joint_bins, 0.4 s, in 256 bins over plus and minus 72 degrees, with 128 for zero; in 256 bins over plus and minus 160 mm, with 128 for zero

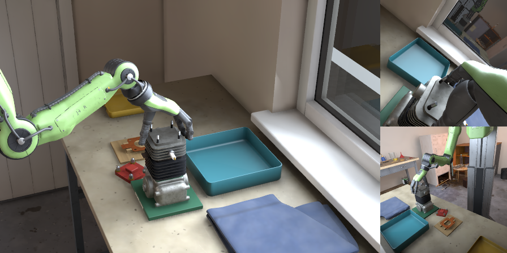R joints 8 14 102 -75 15, 523 -275 190, -2 -9 -100, 97 -25 0, 96, tips 15 -13 123, 21 104 125, 4 106 125, -12 107 121. Torso joints 856. Base. Camera -218 -1414 1039, 50 69 -52, 81 -58 1

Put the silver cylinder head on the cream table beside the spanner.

128 128 128 128 128 243 128 134 130 128 120 129 128 121 128 128 121 128 128 128 128 128
